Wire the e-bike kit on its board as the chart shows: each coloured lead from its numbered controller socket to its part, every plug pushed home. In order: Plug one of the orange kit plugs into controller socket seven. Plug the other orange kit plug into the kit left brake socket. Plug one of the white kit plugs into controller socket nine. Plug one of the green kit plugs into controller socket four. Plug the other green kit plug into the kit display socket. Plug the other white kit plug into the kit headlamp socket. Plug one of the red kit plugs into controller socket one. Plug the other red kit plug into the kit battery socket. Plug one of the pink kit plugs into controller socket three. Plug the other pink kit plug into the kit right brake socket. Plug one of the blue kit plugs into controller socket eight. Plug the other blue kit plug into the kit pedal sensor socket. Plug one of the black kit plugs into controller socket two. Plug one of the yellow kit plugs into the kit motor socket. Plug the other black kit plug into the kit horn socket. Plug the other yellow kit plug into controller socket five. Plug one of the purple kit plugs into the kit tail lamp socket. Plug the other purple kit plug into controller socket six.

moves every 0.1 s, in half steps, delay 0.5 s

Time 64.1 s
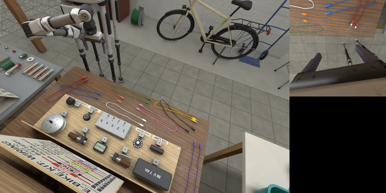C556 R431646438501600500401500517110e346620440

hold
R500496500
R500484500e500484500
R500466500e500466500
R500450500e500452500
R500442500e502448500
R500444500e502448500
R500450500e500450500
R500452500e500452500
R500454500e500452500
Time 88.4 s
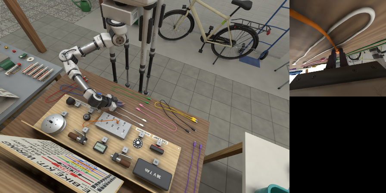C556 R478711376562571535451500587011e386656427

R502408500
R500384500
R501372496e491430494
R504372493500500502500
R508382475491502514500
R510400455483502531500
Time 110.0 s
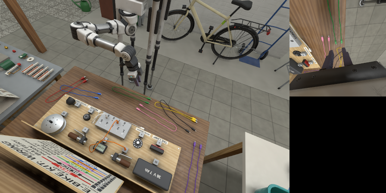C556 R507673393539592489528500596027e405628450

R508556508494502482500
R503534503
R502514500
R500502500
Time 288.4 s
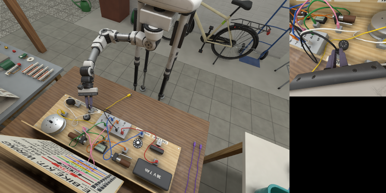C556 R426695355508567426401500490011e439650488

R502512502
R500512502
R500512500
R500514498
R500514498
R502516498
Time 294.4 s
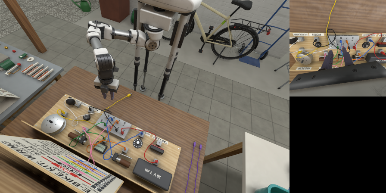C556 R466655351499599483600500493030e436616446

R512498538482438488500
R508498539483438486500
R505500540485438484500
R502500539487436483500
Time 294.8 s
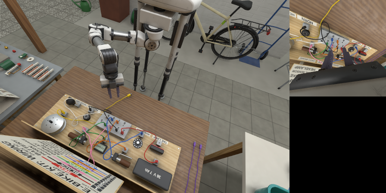C556 R473655355511595470594500535030e433627454

R500502539490436481500
R498502538492440482500
R499502524495462487500
R500500510499484494500
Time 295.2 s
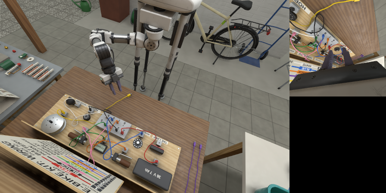C556 R475654363533589468570501572030e433640462

hold
hold
hold
R499504514498476491500
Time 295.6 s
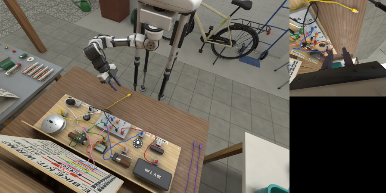C556 R475654371554581479535501594030e434650462

R497508530497452485500e500500492
R496514536498438479500e495474495
R494516536501438478500e492448492
R495520534503438478500e493442478
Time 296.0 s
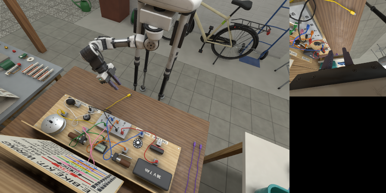C556 R475654371556581481532500595030e434650462

R493524529505438479500e495440466
R494536527507438479500e499448451
R494554525509440479500e502454445
R495586521507454485500
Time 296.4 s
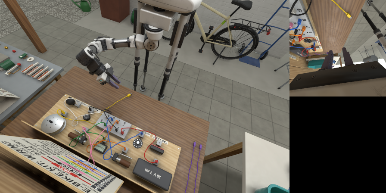C556 R475656377567574500500500600030e434646460

R497610516506470491500
R498624510503486497500
R499622504500494500500
R500600502e499442475
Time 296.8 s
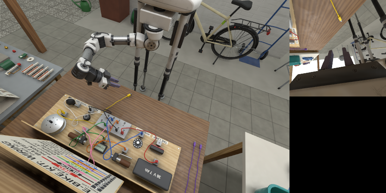C556 R474662382571562533458500591030e433636452

R500574500
R494538501
hold
hold
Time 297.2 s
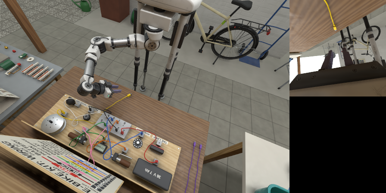C556 R473684385567557548442500582030e435648448

hold
hold
hold
R516504510
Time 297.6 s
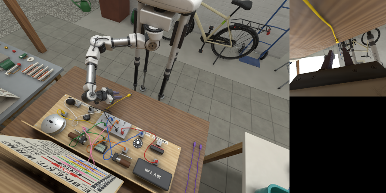C556 R473697385567557548442500581030e434639445

R534508524
R553518538500498500500
R564526545
R559542540
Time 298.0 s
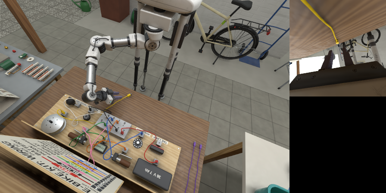C556 R473697385567557548442500581030e434639445

R543552528
R523548515e503522505
R509536506e502512498
R500524502
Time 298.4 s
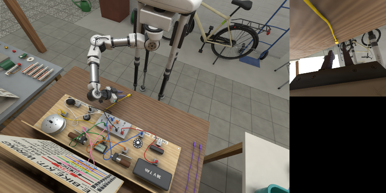C556 R482700392566557548441500581030e434641450

R500518500
hold
hold
hold
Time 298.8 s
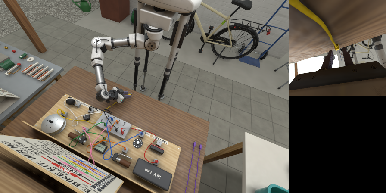C556 R488709395566557548441500581030e434645452

R500504500500500500470
hold
hold
hold
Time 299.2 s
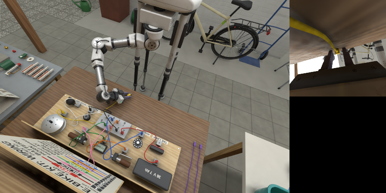C556 R488711396567557548441500581030e434646451

hold
hold
hold
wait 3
R498478498
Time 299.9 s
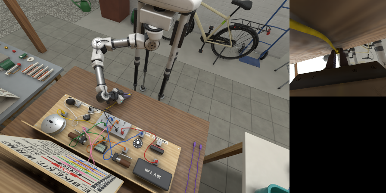C556 R488711395567557549441500581012e434646451

R497448493497502503500
R489414483491512514500
R483400474484522525500
R479396465480528534500
R480400461479530540500e505388542
R478404460478532544500
R476404460480532545500
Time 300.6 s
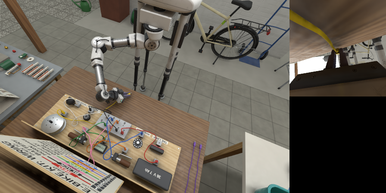C556 R488705395566559547442500581012e433640453

R473406455484532546500
R470410450488532546500e521424498
R466420441490532547500e511464478
R458432431492532547500e502492453
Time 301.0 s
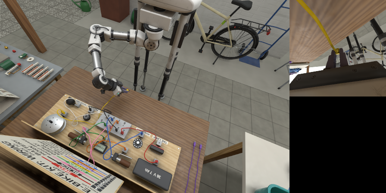C556 R484684388555579525459499591012e434619462

R448450421495532548500e503498429
R443466414497532551500e509494412
R438486410501532551500e518488400
R436498408503532552500e532474394
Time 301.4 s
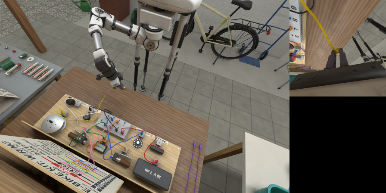C556 R478666379530595506481499598012e438603462

R435506406505532550500
R434512408507532551500
R435532414511530550500
R441556423514530546500
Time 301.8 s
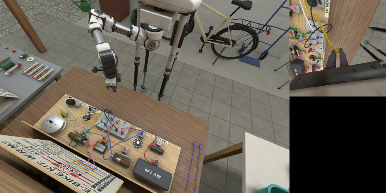C556 R468656363498600500503500600012e440602446

R456586441512524538500
R471608463508516526500e532552421
R485618484e515550452
R495612495e502552472
